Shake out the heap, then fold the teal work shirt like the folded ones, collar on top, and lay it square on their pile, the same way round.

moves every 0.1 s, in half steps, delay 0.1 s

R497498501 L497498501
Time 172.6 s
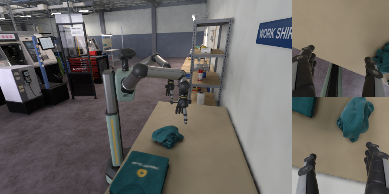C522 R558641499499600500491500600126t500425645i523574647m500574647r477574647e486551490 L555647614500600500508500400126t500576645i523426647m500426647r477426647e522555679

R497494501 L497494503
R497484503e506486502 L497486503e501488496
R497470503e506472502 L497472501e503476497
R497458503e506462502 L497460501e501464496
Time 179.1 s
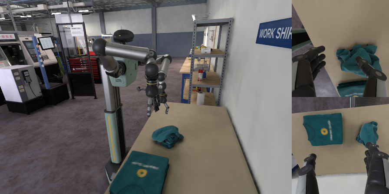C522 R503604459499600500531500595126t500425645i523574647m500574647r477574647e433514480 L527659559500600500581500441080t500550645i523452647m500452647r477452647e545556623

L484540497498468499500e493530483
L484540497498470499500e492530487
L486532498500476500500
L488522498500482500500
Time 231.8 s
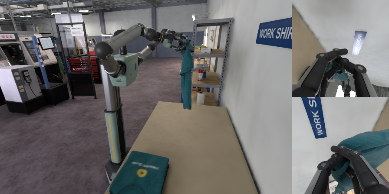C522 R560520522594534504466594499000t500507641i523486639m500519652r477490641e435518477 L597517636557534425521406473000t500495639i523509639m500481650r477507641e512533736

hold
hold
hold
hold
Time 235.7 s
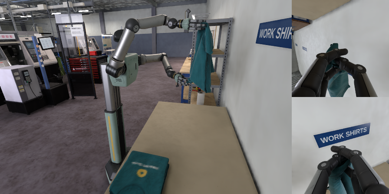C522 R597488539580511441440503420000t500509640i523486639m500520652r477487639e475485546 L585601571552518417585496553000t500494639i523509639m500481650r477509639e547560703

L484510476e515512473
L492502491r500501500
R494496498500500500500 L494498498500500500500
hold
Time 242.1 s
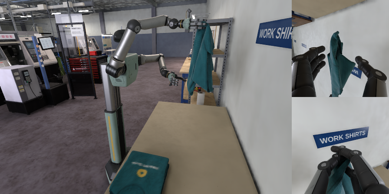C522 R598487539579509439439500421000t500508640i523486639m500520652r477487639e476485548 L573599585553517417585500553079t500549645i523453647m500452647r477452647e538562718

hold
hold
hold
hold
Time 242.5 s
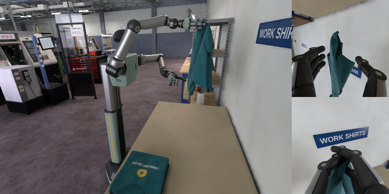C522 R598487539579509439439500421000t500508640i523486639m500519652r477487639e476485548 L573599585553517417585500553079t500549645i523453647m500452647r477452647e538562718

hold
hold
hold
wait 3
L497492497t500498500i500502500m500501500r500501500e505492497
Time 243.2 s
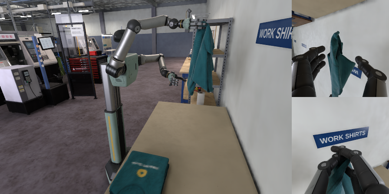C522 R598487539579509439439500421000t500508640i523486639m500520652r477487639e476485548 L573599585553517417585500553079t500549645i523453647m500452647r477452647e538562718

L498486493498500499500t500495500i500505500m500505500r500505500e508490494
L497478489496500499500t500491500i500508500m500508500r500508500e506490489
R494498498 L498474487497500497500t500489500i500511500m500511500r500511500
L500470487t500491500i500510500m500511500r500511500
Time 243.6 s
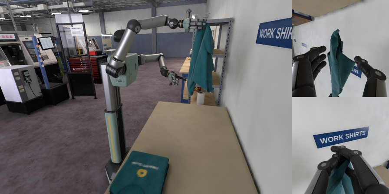C522 R598487539579509439439500421000t500508640i523486639m500519652r477487639e476485548 L573596583553516417585500553072t500546645i523457647m500456647r477456647e539560717

L500468487497500497500t500496500i500505500m500505500r500505500
L498468487t500496500i500504500m500505500r500505500
L498470487496500499500i500501500m500501500r500501500
L499470485496500499500t500490498i500505499m500505499r500505499
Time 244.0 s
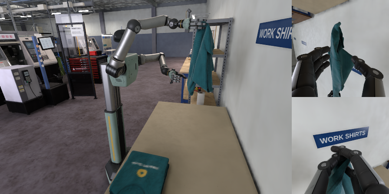C522 R597487539579509439439500421000t500508640i523486639m500519652r477487639e476485548 L573590581553513416585500553056t500538645i523465647m500465647r477464647e540558715

L500468485497500497500t500498500i500501500m500501500r500502500
L500468487497500497500t500495500i500503500m500504500r500504500
L500472487t500502501i500499501m500500501r500500501
L497476489498500499500r500499500
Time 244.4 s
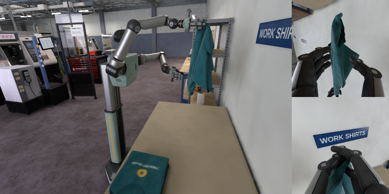C522 R597487539579509439439500421000t500509640i523486639m500520652r477487639e476485548 L574583578553510416585500553048t500533644i523467646m500467646r477468646e541556714

L496482492i500499500m500499500e503490490
L497490495499500497500e503492490
hold
hold
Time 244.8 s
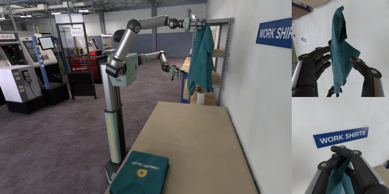C522 R597487539579509439439500421000t500508640i523486639m500519652r477487639e476485548 L574580576553509416585500553049t500534645i523467647m500468647r477467647e542554712

hold
hold
hold
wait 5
Rm500463484 L501498492t500498500i500502500m500502500r500503500
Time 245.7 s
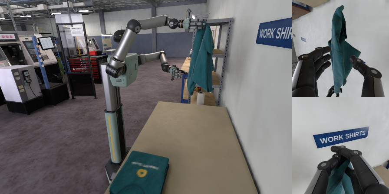C522 R597487539579509439439500421000t500508640i523486639m500520652r477487639e476485548 L575580576553508416585500553049t500534645i523467647m500468647r477467647e542554712

L505496483t500496500r500502500
L508496473t500499500i500501500r500501500
L513496466t500497500i500502500m500502500r500501500
L515496465t500499500i500501500m500501500
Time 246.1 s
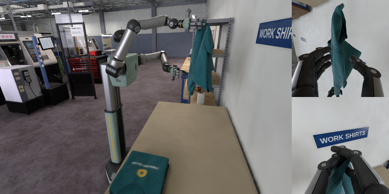C522 R597487539579509439439500421000t500508640i523486639m500519652r477487639e476485548 L576579573553508416585500553046t500533645i523468647m500469647r477468647e543553709

L515496465
L513496464
L513494464
L515496467
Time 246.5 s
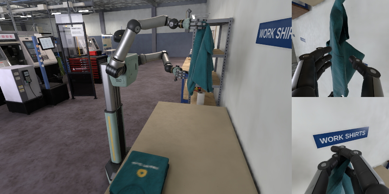C522 R598487539579509439439500421000t500508640i523486639m500520652r477487639e475485548 L581579566553508416585500553044t500532645i523469647m500470647r477469647e547553702

L515496467e513490464
L511496472499500502500
L507496479
hold
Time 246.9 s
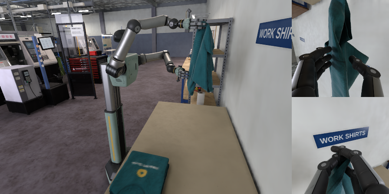C522 R597487539579509439439500421000t500508640i523486639m500519652r477487639e475485548 L585578558553509416585501553044t500532645i523469647m500470647r477469647e550551694

L499496497
hold
hold
hold
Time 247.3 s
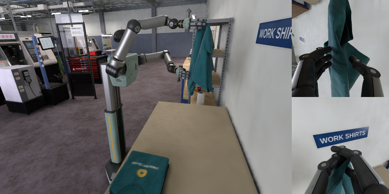C522 R597487539579509439439500421000t500508640i523486639m500519652r477487639e475485548 L585578558553509416585501553044t500532645i523469647m500470647r477469647e550551694

hold
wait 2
Lt500498500i500501500m500502500r500501500
Lt500496500i500504500m500504500r500504500
Lt500494499i500503500r500503500
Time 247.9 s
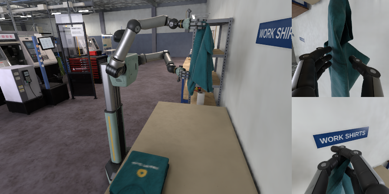C522 R597487539579509439439500421000t500508640i523486639m500519652r477487639e475485548 L585578558553509416585501553042t500531645i523470647m500471647r477470647e550551694

Lt500499500i500501500m500501500r500501500
Lt500498500i500503500m500502500r500503500
Lt500497500i500505500m500504500r500505500
hold
Lt500495499i500502500r500502500
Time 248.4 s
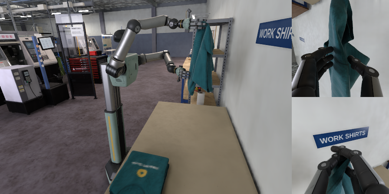C522 R597487539579509439439500421000t500508640i523486639m500519652r477487639e475485548 L585578558553509416585501553034t500527645i523475647m500475647r477475647e550551694

Lt500489497i500505499m500505499r500505499
Lt500499500i500501500m500501500r500501500
Lt500495499i500504499m500503499r500504499
Lt500489496i500508498m500508498r500508498
Rt500517486 Lt500479491i500513496m500513496r500513496
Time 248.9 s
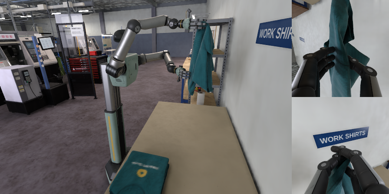C522 R597487539579509439439500421000t500508640i523486639m500520652r477487639e475485548 L585578558553509416585501553025t500521644i523478646m500479646r477478646e550551694

Lt500474487i500515495m500516495r500515495
Lt500479490i500513496m500513496r500513496
Li500510498m500511497r500510498
Lt500488495i500507499m500513496r500507499
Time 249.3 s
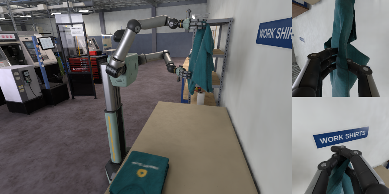C522 R597487539579509439439500421000t500508640i523486639m500519652r477487639e475485548 L585578558553509416585501553000t500502636i523493642m500488644r477493642e550551694

Lt500488495i500505499m500515495r500505499
Lt500488494i500505499m500517494r500505499
Lt500487493i500504499m500518494
Li500504499m500519493r500504499
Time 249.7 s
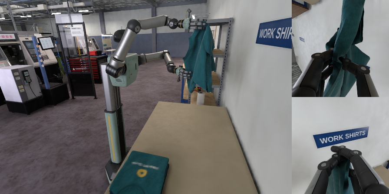C522 R597487539579509439439500421000t500508640i523486639m500519652r477487639e475485548 L585578558553509416585501553000t500499637i523500641m500486646r477499641e550551694

Lt500487493m500520493r500504499
Lt500487492i500503500m500521492r500504499
Lt500486492r500504499
Lt500486491m500522491r500504498
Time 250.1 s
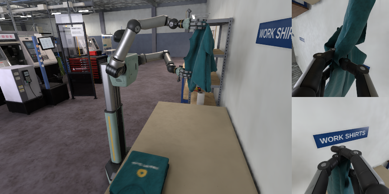C522 R597487539579509439439500421000t500509640i523486639m500520652r477487639e475485548 L585578558553509416585501553000t500498638i523503640m500485647r477501641e550551694

Li500502499m500523491r500504498
Lt500485491i500503499
Lr500504499
hold
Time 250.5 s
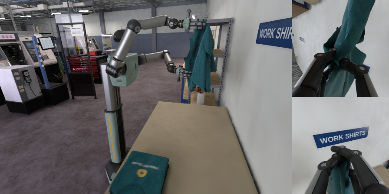C522 R597487539579509439439500421000t500508640i523486639m500519652r477487639e475485548 L585578558553509416585501553000t500498638i523505640m500485648r477503641e550551694

Lt500485490m500525490r500504499
Li500502499r500504498
Lt500485489
hold
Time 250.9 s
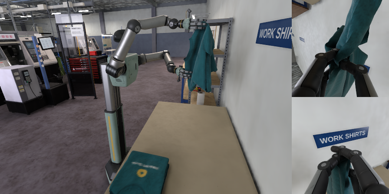C522 R597487539579509439439500421000t500508640i523486639m500519652r477487639e475485548 L585578558553509416585501553000t500497639i523506640m500485648r477504641e550551694

Lm500526490
Li500501500
hold
Lt500484490m500526489r500503499
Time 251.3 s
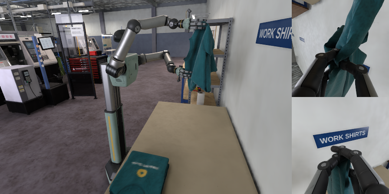C522 R597487539579509439439500421000t500508640i523486639m500519652r477487639e475485548 L585578558553509416585501553000t500497639i523507640m500485649r477505641e550551694

hold
hold
Lt500484489i500502499m500527488r500504498
hold
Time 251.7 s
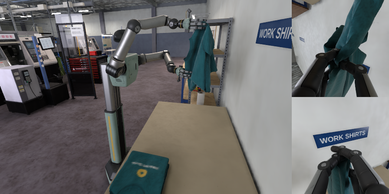C522 R597487539579509439439500421000t500508640i523486639m500519652r477487639e475485548 L585578558553509416585501553000t500496639i523507640m500485649r477505641e550551694

hold
hold
hold
hold
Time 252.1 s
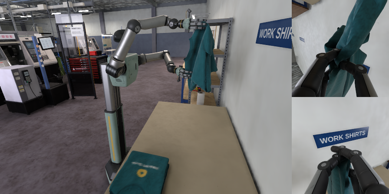C522 R597487539579509439439500421000t500509640i523486639m500520652r477487639e475485548 L585578558553509416585501553000t500496639i523508639m500485649r477506641e550551694

Lm500528488
hold
hold
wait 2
R489500494505498497500 L498496514506498495500
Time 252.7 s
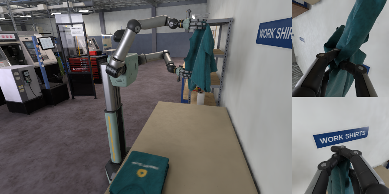C522 R597487539579509439439500421000t500508640i523486639m500519652r477487639e475485548 L585578558553509416585501553000t500496639i523508639m500485649r477506641e550551694

R481504488513498493500 L500490532512498489500
R472506483520496490500 L503484549516498484500
R466510481525494487500 L504482560521498479500
R465512478529492488500 L505478564524498478500t500484489e469466551
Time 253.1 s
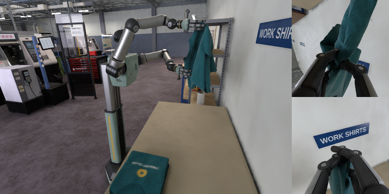C522 R593490536582512443442515420000t500508640i523486639m500520652r477487639e471484539 L587576568556512418583485554000t500496639i523508639m500484649r477507640e546547703

R466514481529492488500 L505476563524496478500
R468516481529492488500 L506474561523496480500
R469518484529492488500 L506474561523498480500
R469520486529494488500 L505470558524498478500
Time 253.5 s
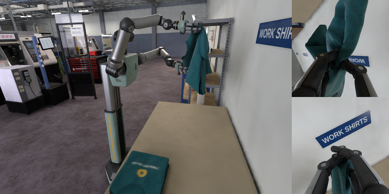C522 R587493533586516452449538422000t500508640i523486639m500519652r477487639e464485525 L588571582560517422577462551000t500496639i523508639m500484649r477507640e538542715

R470520490527494488500 L501470555522496478500
R471520493527492488500e475512452 L500468552522496478500t500484489
R470520495529492488500 L501468549524496478500
R471522499530494491500 L500468546525498481500
